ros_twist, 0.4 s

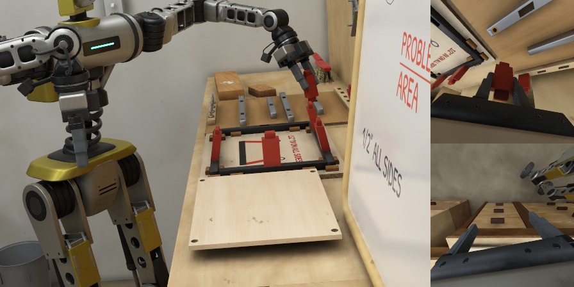R 359 -301 158, 0 0 -100, -77 64 1, 110. L 380 510 118, 52 -5 -85, 11 99 0, 38. Base. Camera 1305 -1032 492, -62 73 -28, 78 62 -10

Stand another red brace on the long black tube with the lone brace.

right_twist: {linear: {x: 0.000, y: 0.000, z: 0.000}, angular: {x: 0.00, y: 0.00, z: 0.00}}
right_gripper: {position: 0.110}
left_twist: {linear: {x: -0.056, y: -0.187, z: -0.008}, angular: {x: 0.01, y: 0.00, z: -1.40}}
left_gripper: {position: 0.028}
cmd_vel: {linear: {x: 0.000, y: 0.000}, angular: {z: 0.000}}
